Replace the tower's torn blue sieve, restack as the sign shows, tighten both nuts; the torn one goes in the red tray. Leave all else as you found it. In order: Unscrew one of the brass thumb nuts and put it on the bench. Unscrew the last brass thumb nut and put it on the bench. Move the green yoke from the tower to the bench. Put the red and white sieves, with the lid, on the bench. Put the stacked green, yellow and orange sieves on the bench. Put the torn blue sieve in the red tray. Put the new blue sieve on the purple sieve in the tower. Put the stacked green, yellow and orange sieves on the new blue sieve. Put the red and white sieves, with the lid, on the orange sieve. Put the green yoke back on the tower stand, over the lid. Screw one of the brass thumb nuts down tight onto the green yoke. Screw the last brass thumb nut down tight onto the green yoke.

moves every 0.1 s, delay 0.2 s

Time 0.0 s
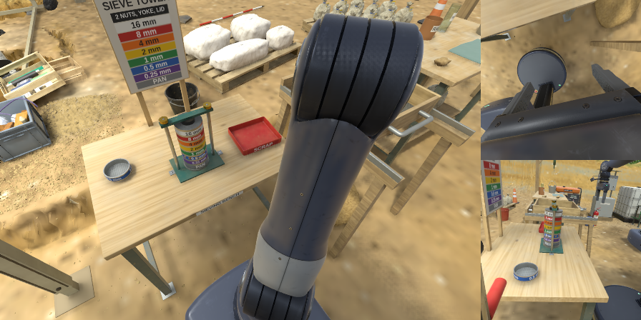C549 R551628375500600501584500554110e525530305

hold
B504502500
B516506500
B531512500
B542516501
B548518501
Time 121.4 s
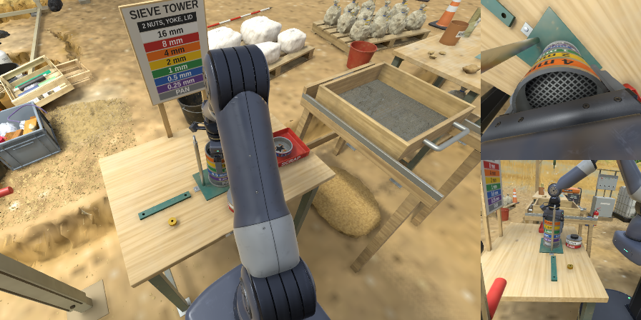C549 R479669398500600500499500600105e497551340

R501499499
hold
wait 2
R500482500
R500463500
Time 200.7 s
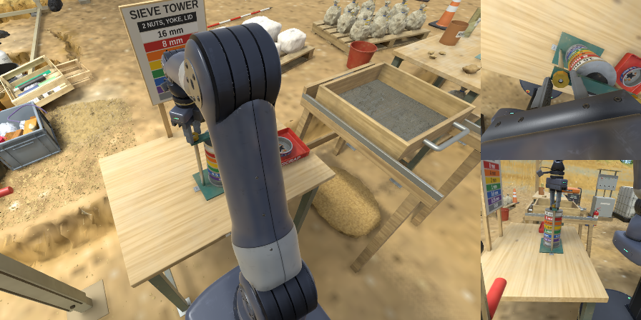C549 R462628387500600500518500598035e497536317

R501500500500445501500
R501499499500446501500
R501499499500445500500
R500499500500445500500
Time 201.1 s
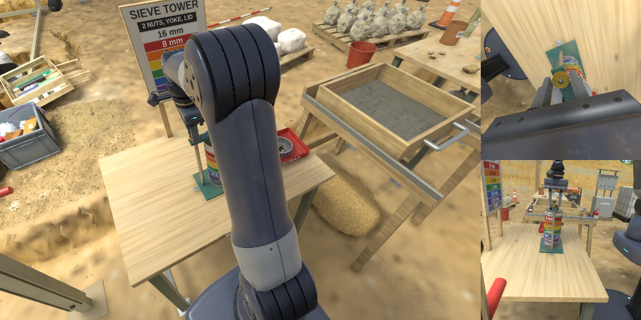C549 R462628387500600500439500579035e497536318

R500500500500450500465
hold
R501499499500503500500
R500499500500529500500
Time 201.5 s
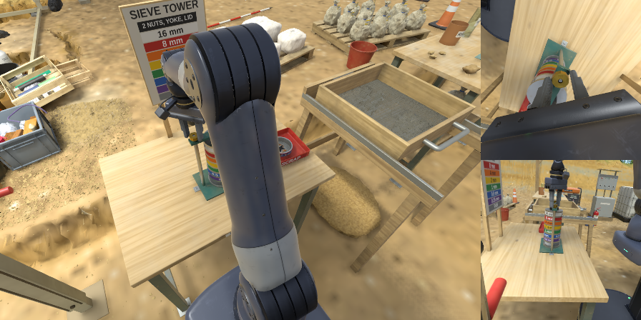C549 R462628387500600500402500517031e497536318

R500499499500547500500
R500499500501553500500
R500499499501554500500
R501499499500555500500
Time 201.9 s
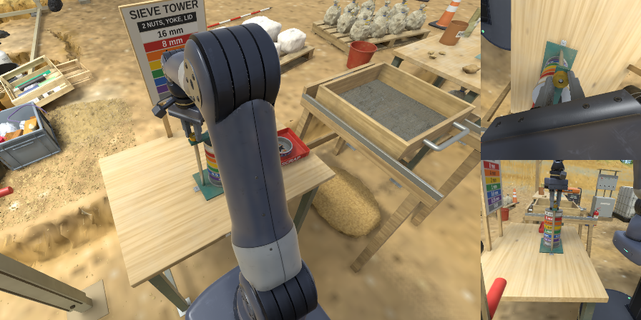C549 R462628387500600500421500562027e497536318

R501499499500556500500
R501499499500554500500
R500499499501555500500
R500499499501554500500
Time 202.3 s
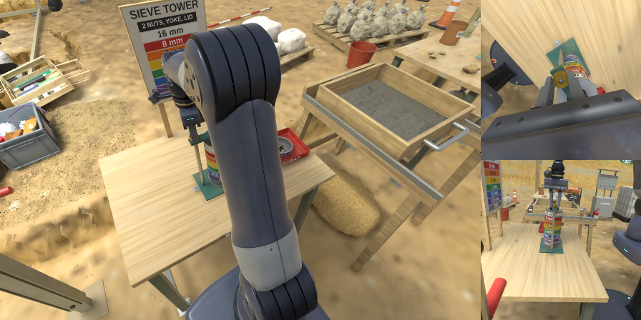C549 R462628387500600500492500600027e497536318

R500499499500554500500
R501499499500556500500
R501499499501554500500
R500499499501554499500
